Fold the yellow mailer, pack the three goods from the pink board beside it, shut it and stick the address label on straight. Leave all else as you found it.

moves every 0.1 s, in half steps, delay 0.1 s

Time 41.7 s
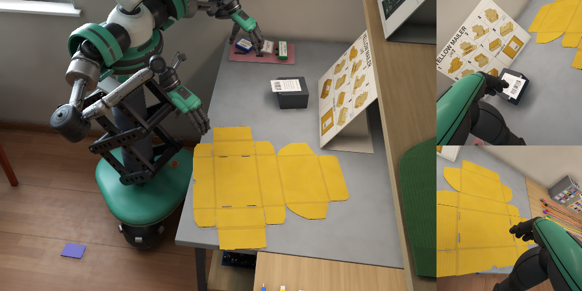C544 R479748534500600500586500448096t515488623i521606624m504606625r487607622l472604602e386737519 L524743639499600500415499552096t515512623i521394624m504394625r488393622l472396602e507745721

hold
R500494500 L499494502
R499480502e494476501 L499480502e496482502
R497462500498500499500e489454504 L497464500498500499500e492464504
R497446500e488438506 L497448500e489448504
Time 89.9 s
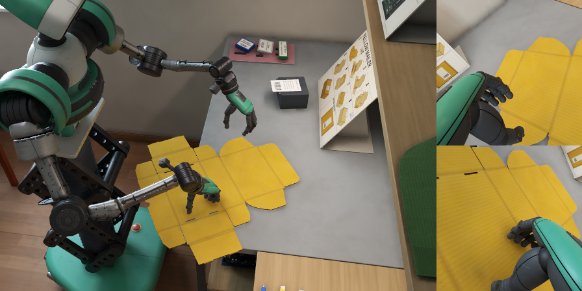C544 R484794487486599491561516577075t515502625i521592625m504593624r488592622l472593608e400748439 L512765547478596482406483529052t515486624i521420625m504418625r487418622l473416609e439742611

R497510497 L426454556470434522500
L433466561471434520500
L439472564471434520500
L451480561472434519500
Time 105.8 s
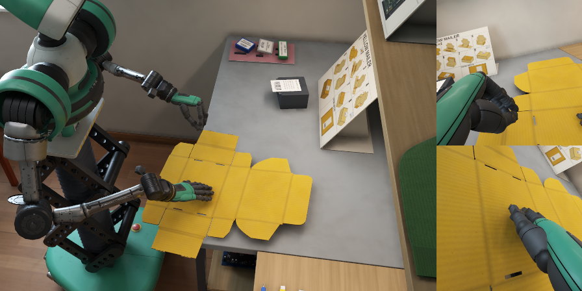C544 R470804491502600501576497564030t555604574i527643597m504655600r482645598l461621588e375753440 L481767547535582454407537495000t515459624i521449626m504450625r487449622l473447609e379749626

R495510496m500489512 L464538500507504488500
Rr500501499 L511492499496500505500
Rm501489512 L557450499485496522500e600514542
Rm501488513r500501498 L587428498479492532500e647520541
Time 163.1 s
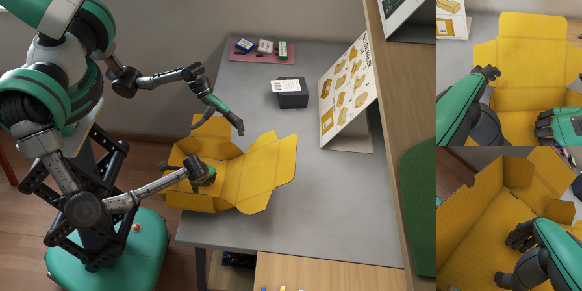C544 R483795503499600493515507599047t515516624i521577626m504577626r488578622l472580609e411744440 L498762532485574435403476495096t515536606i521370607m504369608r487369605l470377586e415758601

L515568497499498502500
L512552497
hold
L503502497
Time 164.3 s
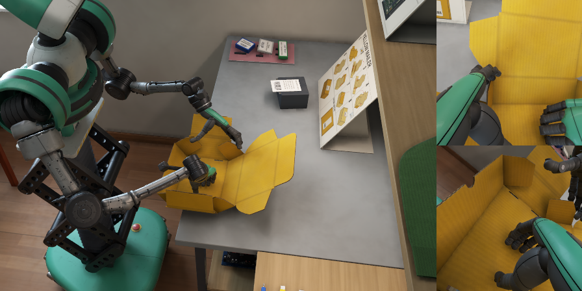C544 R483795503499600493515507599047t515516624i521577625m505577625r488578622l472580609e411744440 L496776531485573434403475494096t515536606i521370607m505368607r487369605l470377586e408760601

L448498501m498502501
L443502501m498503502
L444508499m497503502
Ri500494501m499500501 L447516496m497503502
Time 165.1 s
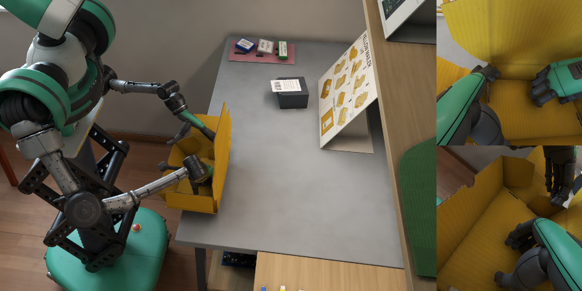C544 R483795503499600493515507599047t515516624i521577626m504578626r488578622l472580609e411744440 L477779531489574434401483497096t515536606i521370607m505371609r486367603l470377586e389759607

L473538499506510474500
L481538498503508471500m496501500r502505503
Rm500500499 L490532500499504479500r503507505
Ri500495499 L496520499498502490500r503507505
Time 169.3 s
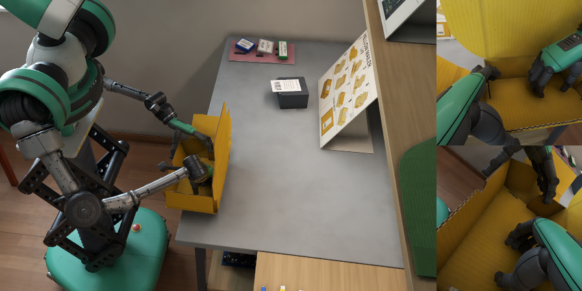C544 R483795502499600493515507599047t515516624i521577626m504578625r488578622l472580609e411744440 L473786532504576436400508503096t506509623i521370607m505369608r485366602l470376585e377755613

Lt500495501m494499499
Lt494497500
Lt496498500
Lt503500500
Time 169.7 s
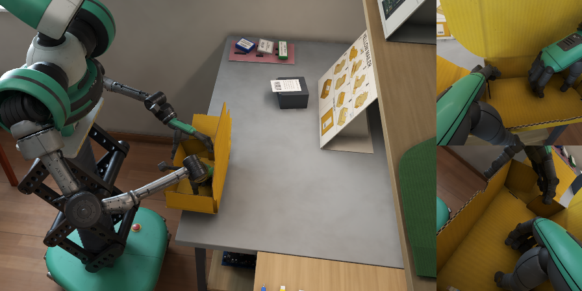C544 R483795502499600493515507599047t515516624i521577626m505578625r488578622l472580609e411744440 L472786532504576436400508503096t507504624i521370607m505369608r485366602l470376585e377755613

Lt510500501r505505504
Lt512501500
Lt506500500
Ri500495499 Lt503500499
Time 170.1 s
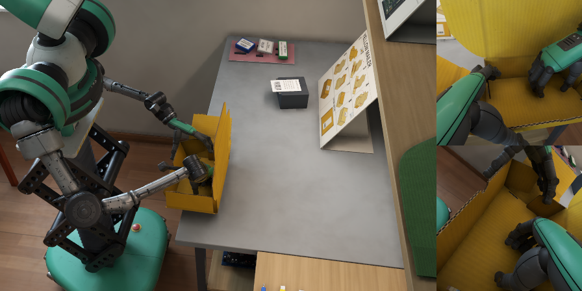C544 R483795503499600493515507599047t515516624i521577626m505578625r488578622l472580609e411744440 L472786532504576436400508502096t517505625i521370607m505369608r486366602l470376585e377755613

Lt498500500
Rm499500500 Lt494499500r506505503
Ri500495500 Lt492499500m495499499
Lt494500499
hold
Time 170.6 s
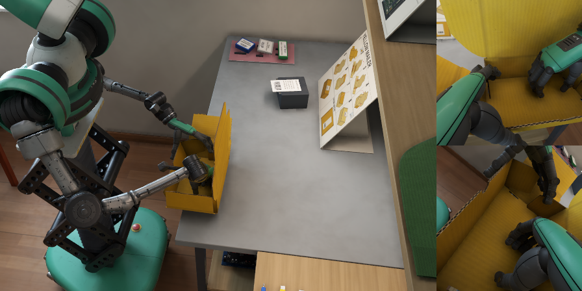C544 R483795503500600493515507599047t515516624i521577625m504577625r488578622l472580609e411744440 L472786532504576436400507502096t512505624i521370607m505368608r486366602l470376585e377755613

hold
Ri501495501
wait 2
L510506498500502503500
L515506497500502500500
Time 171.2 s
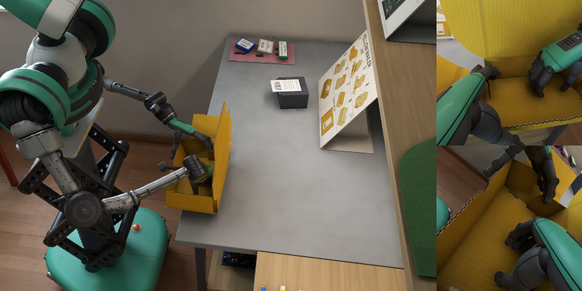C544 R483795502500600493515507599047t515516624i521577625m504578625r488578622l472580609e411744440 L472786532504576436400507502096t510507623i521370607m506369608r486366602l470376585e377755613

L521504496
L521506496499500502500
Ri501494500 L522508495499500502500
L521510496499502502500
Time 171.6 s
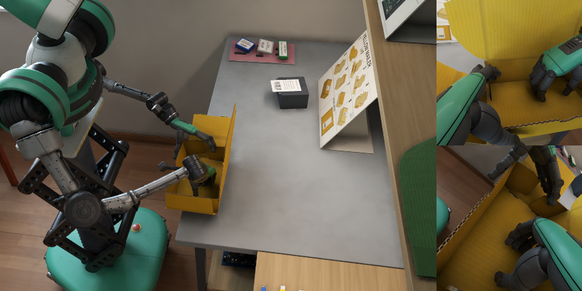C544 R483795502500600493515507599047t515516624i521578626m504578625r488578622l472580609e411744440 L475786532506576436401510502096t510506623i521370607m507370608r487367603l470376585e378756612

Lt514501500
L511510499
Lt512501500m492500500
hold
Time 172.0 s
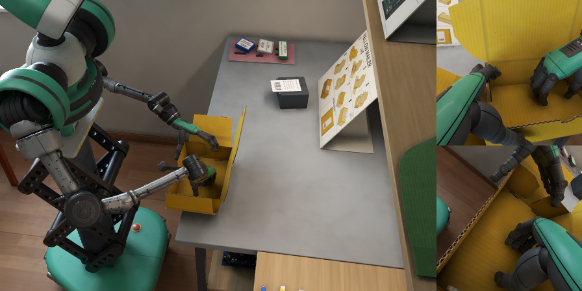C544 R483795502500600493515507599047t515516624i521577626m504578625r488578622l472580609e411744440 L477785532508576436401513503096t522508623i521370607m508369607r487367603l470376585e379756612

L505512497r505503502
Lt502506499
Lt503499501
Lt505497501m492500501
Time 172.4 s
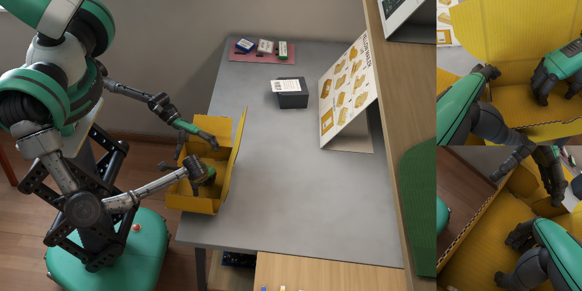C544 R483795502500600493515507599047t515516624i521577626m504578625r488578622l472580609e411744440 L477786532508576436401513503096t525511623i521370607m508369607r487367603l470376585e380756612

Lt496495502m492501501
Lt486497501
Lt479497500
Lt484498499
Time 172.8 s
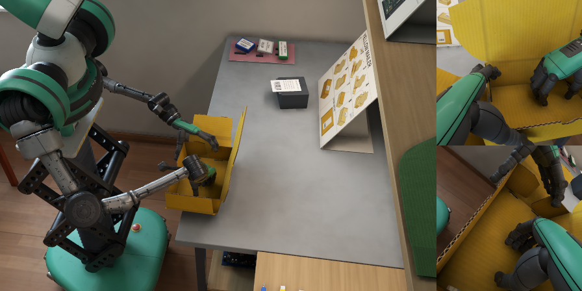C544 R483795502500600493515507599047t515516624i521578626m504578625r488578622l472580609e411744440 L477786531508576436401513503096t518509624i521370607m508369607r487367603l470376585e380756612

hold
hold
hold
Ri501493499 L507510501498500506500t508500501i500506505m496506505r500507507l502505506
L507510501499500504500i500511509m496512510r500513511l502510511
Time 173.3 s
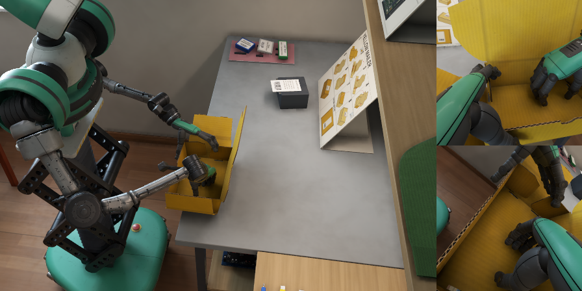C544 R483795502500600493515507599047t515516624i521578626m504578625r488578622l472580609e411744440 L477786531508576436401513502096t507508623i521370607m508369607r487367603l470376585e379756612

L507510503499498502500i500512510m495512510r501513510l502511511
L506508502499498502500i499512509m495511509r501515510l501511509
Rm501500500 L506508502500498503500i499513508m495511508r502514509l500511508
Ri500494500 L506506502500498503500i499514507m495511507r501513508l500509506
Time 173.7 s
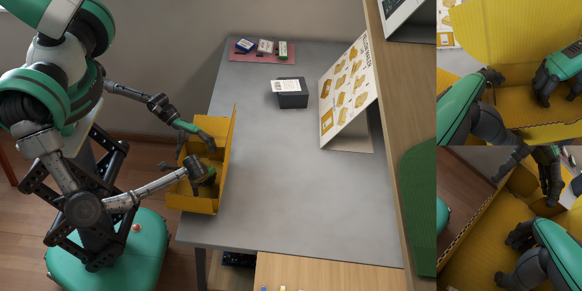C544 R483795503500600493515507599046t515516624i521577625m504577625r488578622l472580609e411744440 L478785532512576436401516501096t515509624i522383618m509382618r486379613l472388597e378756611

L507506503499498502500t500504499i500507504m495510505r502513506l500504503
L507506503500498500500t500505498i500505502m495504502r502508503l500502501
L506506502500498500500t500504499i500499500m496500500r502508502l500502501
Rm500501501 L506506502500496500500t500490502i499504501m496502500r502507501
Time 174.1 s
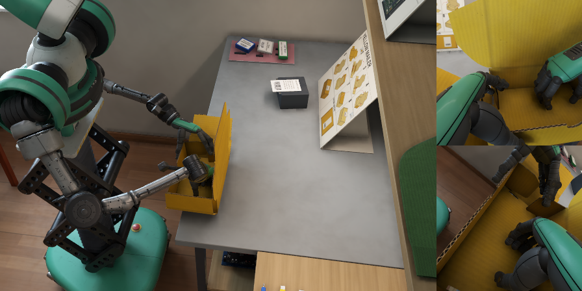C544 R483795503500600493515507599046t515516624i521577625m504577625r488578622l472580609e411744440 L478785533514575436402518499096t515512623i521395624m508393625r486390620l472396603e377756611

Ri500494501 L506504502500496500500t500476504i499510502m496505500
L505504504500498500500t501466504i499515503m496508501
L506504502500498500500t500482502i500507501m496504500
Rm499501500 Li500505501m497508501r502508501l500503502
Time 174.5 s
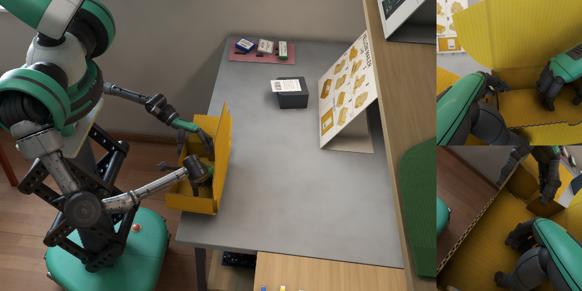C544 R483795502500600493515507599047t515516624i521577626m504577626r488578622l472580609e411744440 L479785534518575436402520497084t516499626i520405626m507396625r486393620l472398603e375756609

Lt499494501i500499500m497506501r502512501l500506503
Rm499500500 Lt499497500i500498500m497504501
Ri501494500 Lt499499500i500496499m497501500
Rm500499500 Lt499500500i500496499m497500500
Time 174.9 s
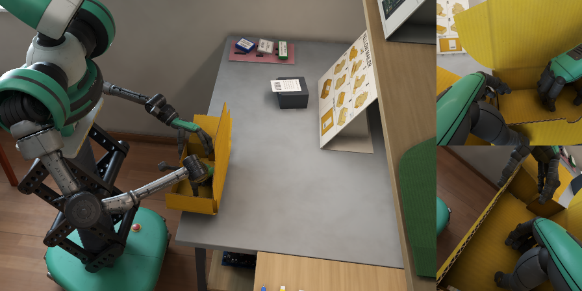C544 R483795502500600493515507599047t515516624i521577626m504578626r488578622l472580609e411744440 L479785534518575436402521496082t517501626i520407627m507401625r486399621l472403606e374756609

Ri501494499 Lt499500500i500496499m497499500
R496512489t500495500i501500500m501505500r500505500l500505500 L503506500501500506500t499501500
R496490489t500491500i501506500m501511500r500510500l500509500 L503506500501500508500t499501500i500498500
R493456489t500491500i501507500m501512499 Lm497498500
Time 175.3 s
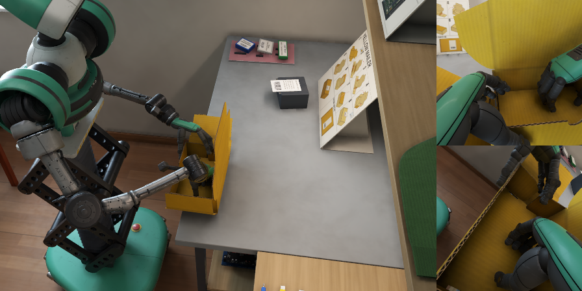C544 R483795502499600493515507599048t515515624i521578626m504578625r488579622l472581609e411744440 L479785534518575437402521496087t516504625i521402626m507402625r486400621l472404606e375756609

R495416491i500508500 Li500499500
R491392485499502502500i499505500m500501500 Lt500499500
R489384476502508501500
R485386465511516499500 L503508500
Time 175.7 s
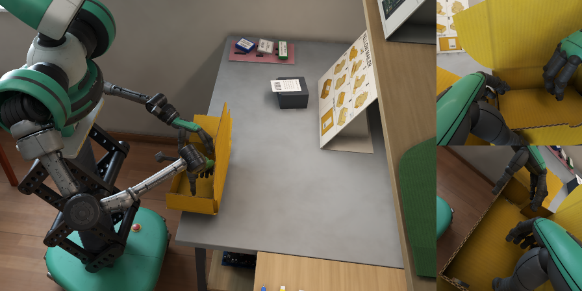C544 R481781499499600490515510598066t515506624i522586626m504590625r488588622l472589609e411741436 L479785534517576437402519496090t515506625i521401626m507401625r486400621l472404606e375756609

R484390453522526495500
R482416439528526491500m500499500
R486454422523512490500
R496486399513496487500
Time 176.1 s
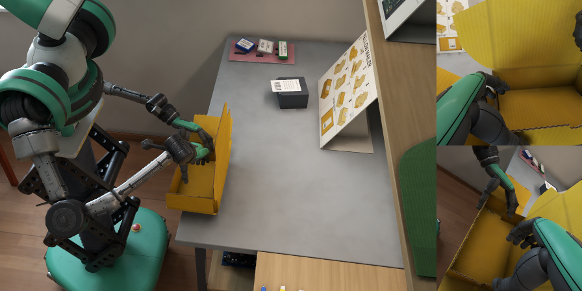C544 R478760491502600503530497595066t515506624i521587626m504588625r488588622l472589609e403736426 L479785534517576437402519496090t515506625i521401626m507401625r486401621l472404606e375756609

R504498377505482481500 Lt500499500
R504502370502478478500
R502502376501480480500
R500520395503486487500
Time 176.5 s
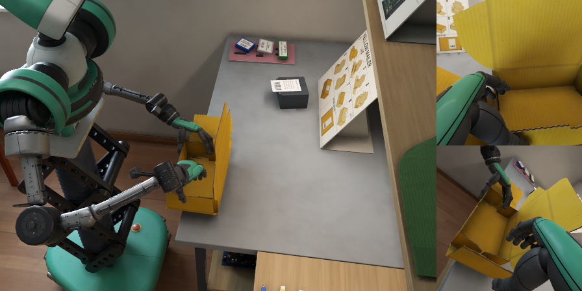C544 R477758468514599510520488597066t515506624i521587626m504587625r488588622l472589609e391730417 L479785534517576437402519496090t515506624i521401626m507401625r486401621l472404606e375756609

R496546415505492494500
R498568452507496498500
R501570496508498499500
R508552532508500499500
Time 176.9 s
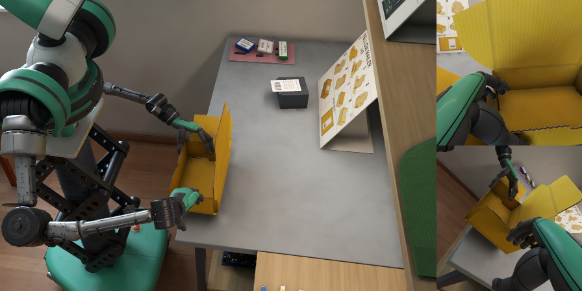C544 R477766451520597515513483598066t515506624i521587626m504587625r488588622l472589609e386730416 L479785534517576437402519496091t515507624i521401626m507401625r486401621l472404606e375756609

R510524552507500501500
R511500563506498499500
R513490570507498498500
R512494571511498499500
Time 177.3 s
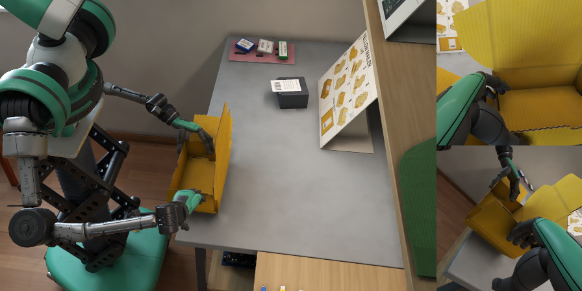C544 R478772460520596520512477597066t515506624i521587626m504587625r488588622l472589609e387735420 L479785534517576437402519496091t515507624i521401626m507401625r486401621l472404606e375756609

R511502566515498497500
R511512560521496496500
R513522554527496496500
R511530547529496495500
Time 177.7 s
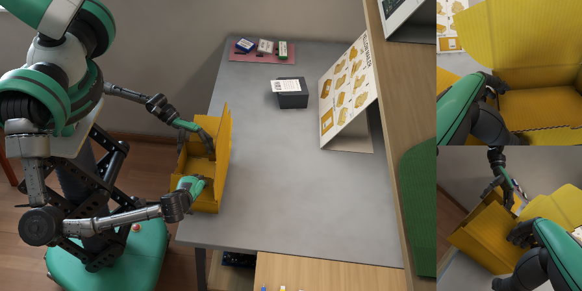C544 R481772474521593530510467594066t515506624i521586626m504587625r488588622l472589609e390740425 L479785534517576437402519496091t515507624i521401626m507401625r486401621l472404606e375756609

R509538540528496497500i500502499
R508540535522496498500i500503499
R508542535515496497500
R507534526510498498500i500503500
